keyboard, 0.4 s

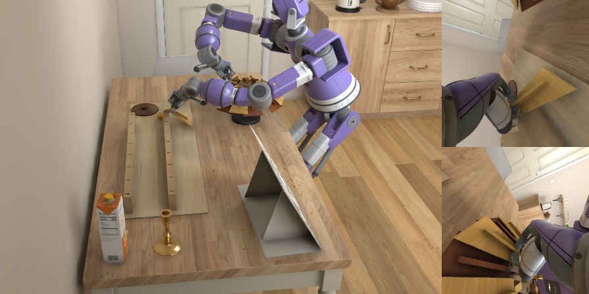R 53 972 2273, 53 85 -9, 18 -1 98, 0, tips 17 36 106, 19 55 108, 7 45 63, -10 43 56. L -225 1060 2155, -62 78 -5, 6 -1 -100, 0, tips 18 -36 106, 19 -55 108, 7 -44 65, -10 -41 57. Base. Camera 1147, 0 50 86, 100 -1 0

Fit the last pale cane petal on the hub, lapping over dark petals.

R> r1 thumb -2 -16 11 index -3 14 10 L> a1 r7 middle 0 -1 -2 ring 0 -2 -1
